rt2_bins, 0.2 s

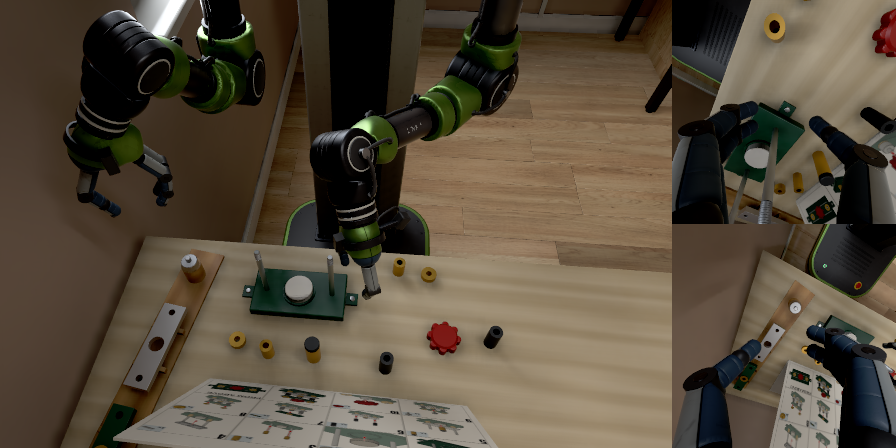R 399 -301 996, 0 -1 -100, -51 86 -1, 50, tips 0 -34 145, 12 33 147, -12 33 147. L 395 34 825, 0 0 -100, 90 44 0, 56, tips 0 37 145, 12 -36 147, -12 -36 147. Base. Camera 817 53 1542, -59 -8 -80, -10 99 -2

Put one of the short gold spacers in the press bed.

0 128 128 128 128 128 128 153 128 128 128 128 128 128 128 128 128 108 156 128 127 128 120 141 128 128 128 128 128 128 128 128 128 128 128 128
